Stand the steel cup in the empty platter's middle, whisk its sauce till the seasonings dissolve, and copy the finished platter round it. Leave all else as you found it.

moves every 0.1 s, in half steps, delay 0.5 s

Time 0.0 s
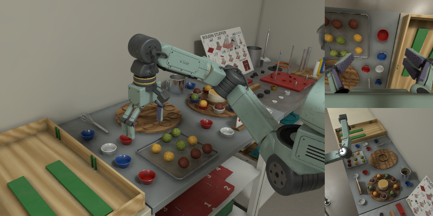C527 R489611439500600500434500425120e559589481

hold
R500494500
R500482500e500482500
R500464500e500464500
R500450500e500452500
R500446500e499450498
R500452500e499454498
R500460500e500460500
R500468500e501464502
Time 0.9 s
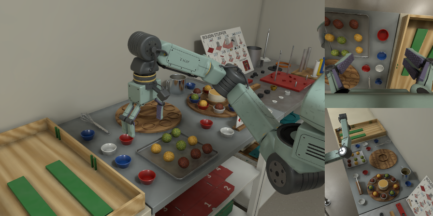C527 R489609439500600500434500425120e559588481

R500482500e501474504
hold
hold
hold
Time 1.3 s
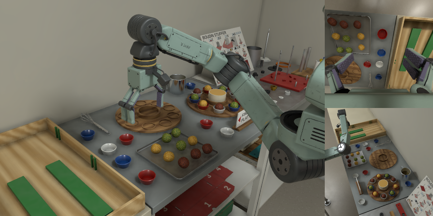C527 R489598439500600500434500425120e559578480

hold
hold
B501498500
B505493499
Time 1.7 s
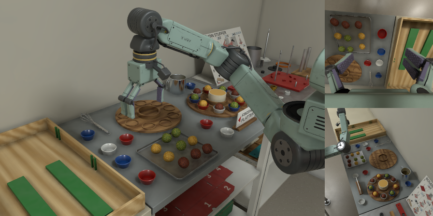C527 R489595439500600500434500425120e559572481

B510485497
B514478496
B518473495
B521468495
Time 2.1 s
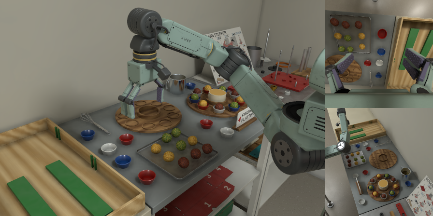C527 R489595439500600500434500425120e559573481

B524464494
B526460493
B528458492
B527458493
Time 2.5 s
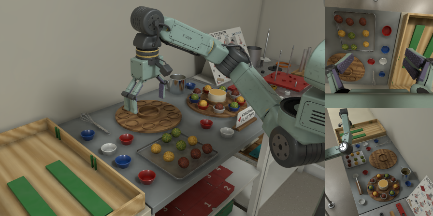C527 R491595448500600500433500426120e561572488

B527459493
B525461493
B524464493
B520469495
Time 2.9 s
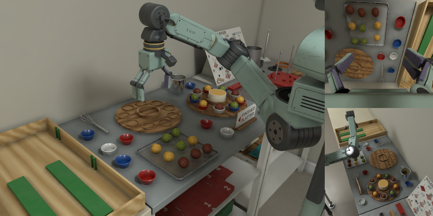C527 R495595469500600500432500427120e565572507

B517474496
B513480497
B509487497
B504494499
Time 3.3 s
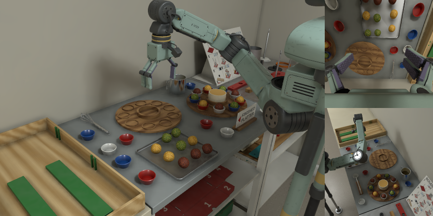C527 R500595493500600500430500428120e572572529

hold
hold
hold
hold
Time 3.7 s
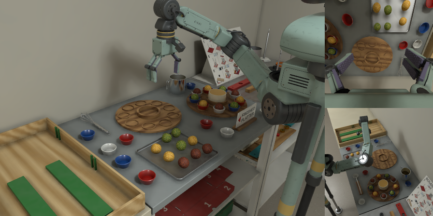C527 R504595507500600500429500429120e576573543

R500534500e518494502
R500570500e536484505
R500598500e537498509
R500616500e523528516
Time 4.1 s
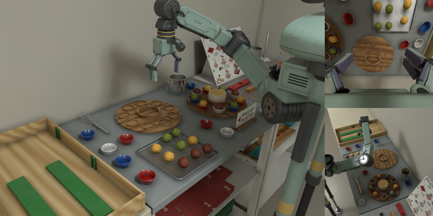C527 R504595507500600500429500429120e576572545

R500630502
R502628507
R507620529500506502500
R510602558500512502500
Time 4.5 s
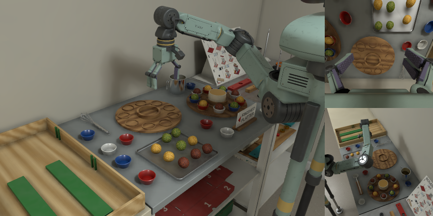C527 R504604508500600500429500429120e580571546

R516558593500518500500
R520512616500522500500
R524480628500524500500
R523468630500524500500
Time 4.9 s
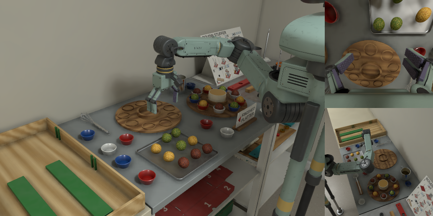C527 R504631509500600500429500429120e583580549

R522464625502524500500
R522462625502524500500
R522462625502524500500
R524464626502524499500
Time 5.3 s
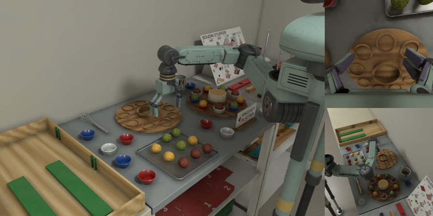C527 R508641529500600500420500440120e593588553

R522464625502524499500
R521464623502524500500
R521464621502524500500
R521466621502522500500
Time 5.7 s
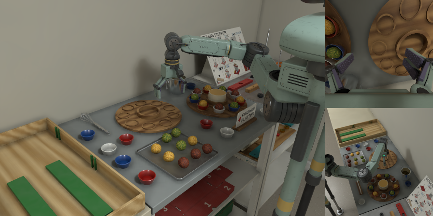C527 R512633556500600499411499455120e601586553

R518470610502520500500
R514476600502520499500
R512488590502518499500
R509502570502512500500
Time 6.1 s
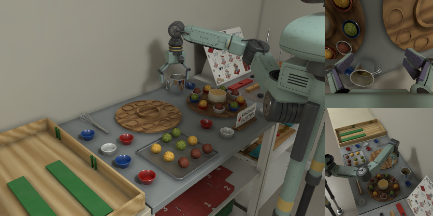C527 R517626583500600499404500472120e601583552

R506510543502508499500
R500510516
R496506501
hold
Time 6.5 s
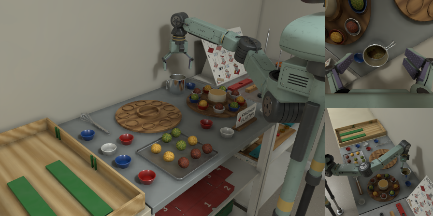C527 R522620606500600499401500487120e591580551

hold
hold
hold
hold
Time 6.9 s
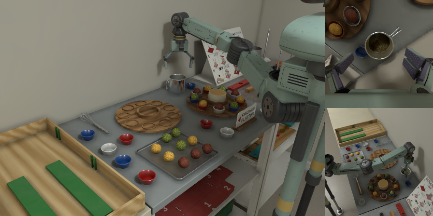C527 R523622613501600499400500492120e583581550

R498500500
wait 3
R499524496501500502500
R500548492
R502560492
R501556494
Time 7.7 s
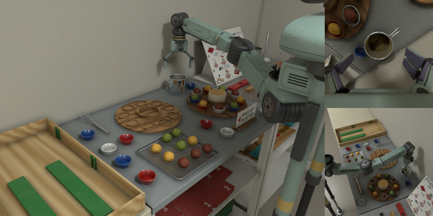C527 R523622613501600500400501491120e583581550

R500546498
R500536500
R500524500
R500516500
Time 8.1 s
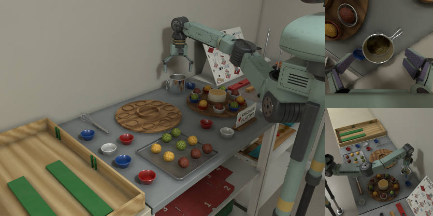C527 R522628612500600500400500491120e587583551

R500508500
hold
hold
R500498500500500500460
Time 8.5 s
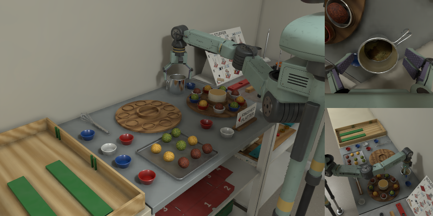C527 R522638612500600500400500491120e590588553

hold
hold
hold
hold
hold
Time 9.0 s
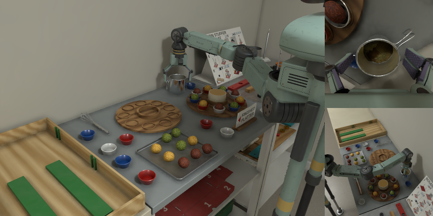C527 R523639612500600500400500491120e591590553

hold
hold
hold
hold
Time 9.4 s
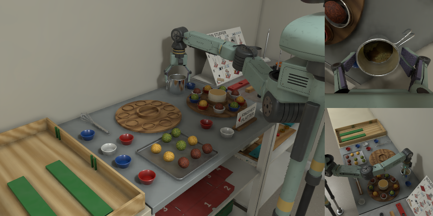C527 R523639612500600500400500491103e591589553

hold
R500486500
R499470498
R496452491500498500500
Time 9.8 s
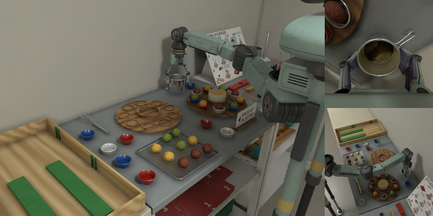C527 R523639612500600500400500491090e591589553

R492444482500496500500
R481448460500494500500
R470460437500490500500
R464476423500486500500
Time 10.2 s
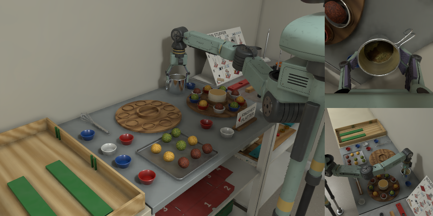C527 R523638612500600500400500491090e591589553

R461488416498486500500
R460496414498486500500
R460498412498486500500
R462498414500486500500
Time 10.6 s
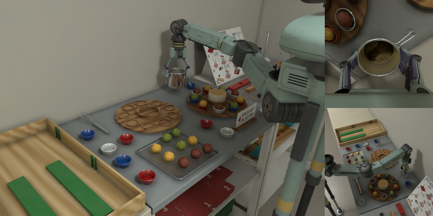C527 R521629609500600500401500489090e590584552

R460498414500486500500
R458496413498486501500
R458496413498486501500
R459496416500484500500
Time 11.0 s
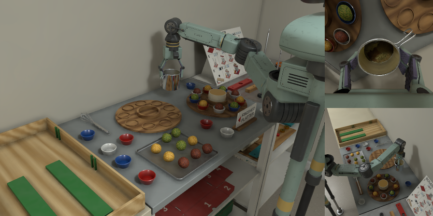C527 R512625590500600500402500479090e593582552

R461498418500486500500
R464498423500488500500
R467498428498488500500
R469498434498488500500
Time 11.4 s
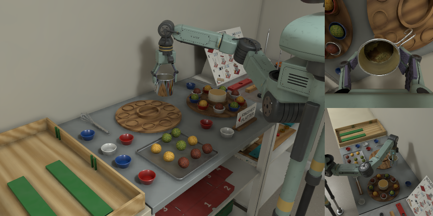C527 R504625572500600500405500469090e591581551

R471500441500490500500
R474502446500490500500
R480504456500492500500
R486506472
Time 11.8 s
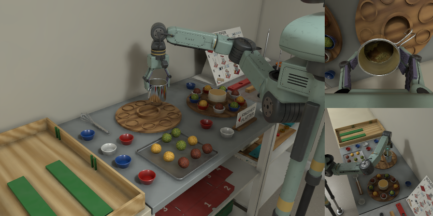C527 R496625554500600501408500460090e585580550

R495506486
R499504496
R500500500
hold
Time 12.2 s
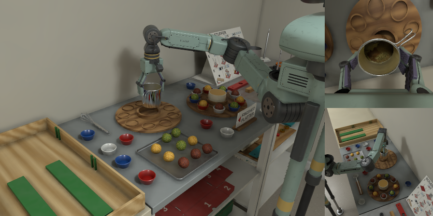C527 R490625541500600500412500452090e578580548

hold
hold
hold
hold
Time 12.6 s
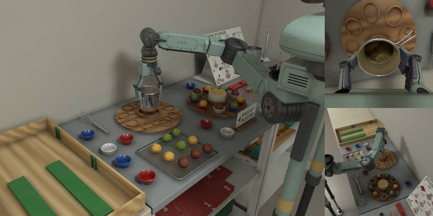C527 R488627537500600500413500451090e576580548

R502498500
hold
hold
hold
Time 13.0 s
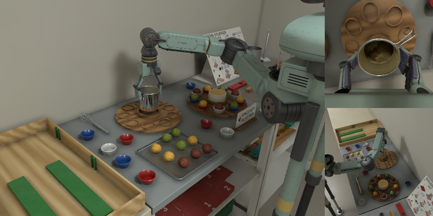C527 R488627537500600500413500451090e576580548

R499512504
R498526508
R498532508498500501500
R500526502
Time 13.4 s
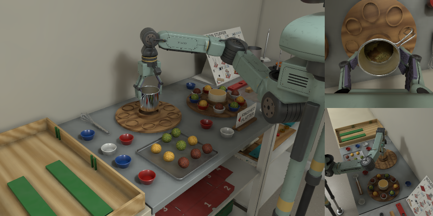C527 R488627537500600500413500451090e577580548

R500520500500500500500
R500514500
R500510500
R500506500500500500518
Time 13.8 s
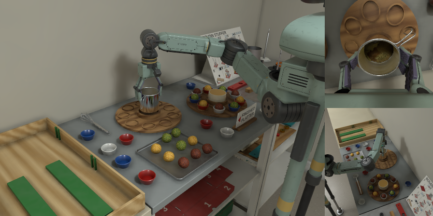C527 R488629538500600500413500451090e577582548

hold
hold
hold
hold
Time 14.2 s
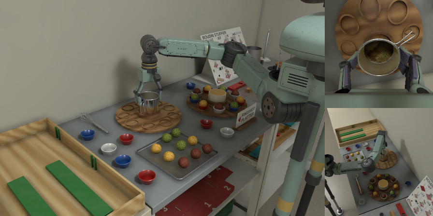C527 R488634539500600500413500451090e577584549

hold
R500494500
R499466498
R491436494500498500460
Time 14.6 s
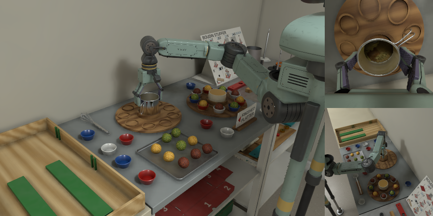C527 R488635539500600500413500451102e577585549

R465422475502492500460
R436434453501488502460
R410464432501482502460
R400496423504480501460
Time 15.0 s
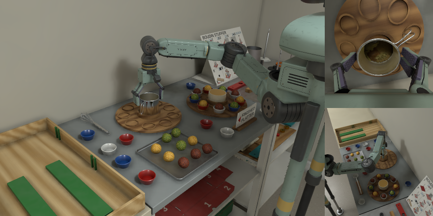C527 R488635539500600500413500451108e577585549

R396518422504480501460
R394528422503480503460
R406532431503480505500
R415530437503482505500
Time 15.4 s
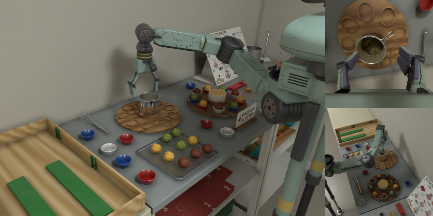C527 R481621533499600500415499447093e569578544

R427532447501486502500
R441534456501488502500
R463528474
R485516492
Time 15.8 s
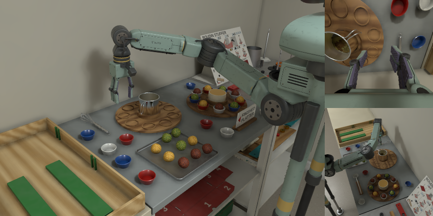C527 R459623517499600502424500435057e547579532

R498508500
hold
hold
hold
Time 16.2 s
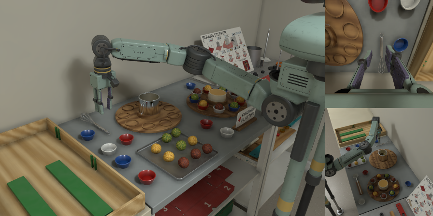C527 R444629505497600502432500427035e533583519

R501528504
R502558509
R502572509
R501566504502500500500
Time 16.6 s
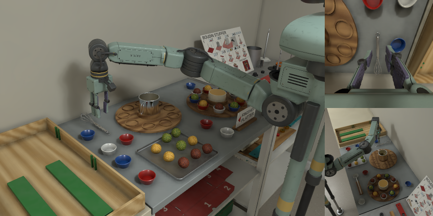C527 R442631504496600503433499426035e532584518

R502552500
R502542500
R500526500
R500514500500500500465
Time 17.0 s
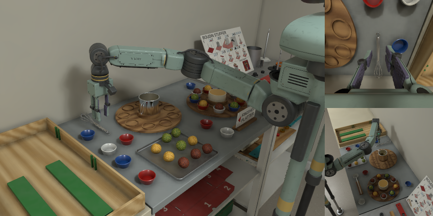C527 R442637505496600503433499426035e533586519

hold
R500502500
hold
hold
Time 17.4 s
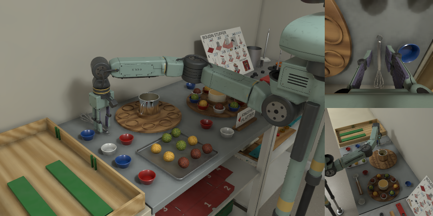C527 R442649505496600504432500426035e533592521

hold
hold
hold
hold
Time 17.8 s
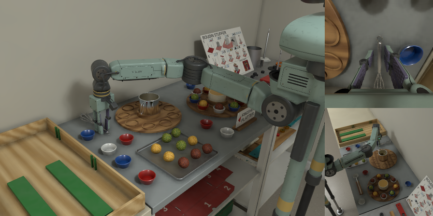C527 R442651505496600504432500426025e533593521

hold
R500494500
R500474500
R500448500498500500500
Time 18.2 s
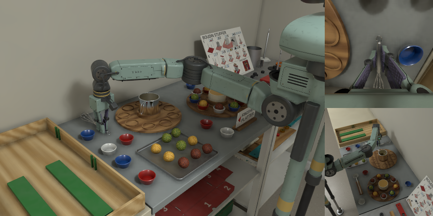C527 R442651505496600504432500426011e533593521

R500422500490504498500
R500410498481512495500
R501404496467520492500
R503406495457524489500
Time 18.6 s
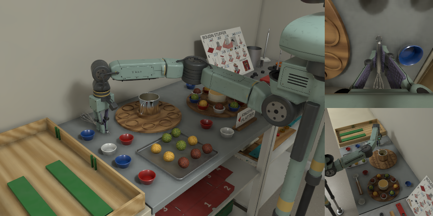C527 R442650505496600504432500426011e533593521

R507412496453526490500
R513412499451528490500
R522412503451528490500
R530414503452528488500
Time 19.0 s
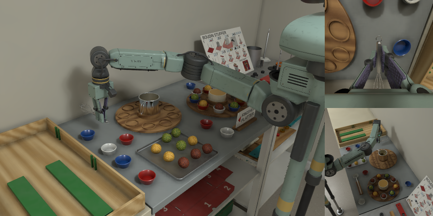C527 R442636505498600497430496429011e532587519

R541420510452528488500
R549424518449528489500
R562436526449528489500
R569444530450528487500
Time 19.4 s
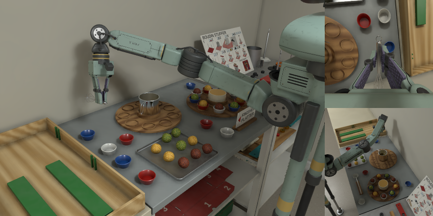C527 R444616505501593464417481448011e529583514

R572456541450528487500
R566468550449528489500
R561478561449528489500
R558484566449528489500
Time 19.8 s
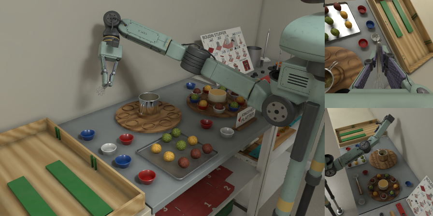C527 R451599507497575434407474474011e535582520

R558488566451528490500
R560488565451526490500
R559490562457524491500
R552494556465518493500
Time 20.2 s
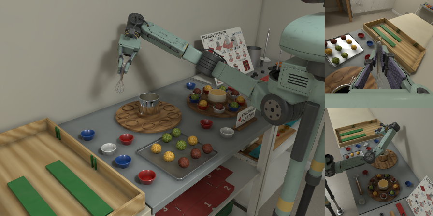C527 R466589515486548414403478503011e553594539

R544502548481510495500
R532510535
R518510519500500500500
R505504505
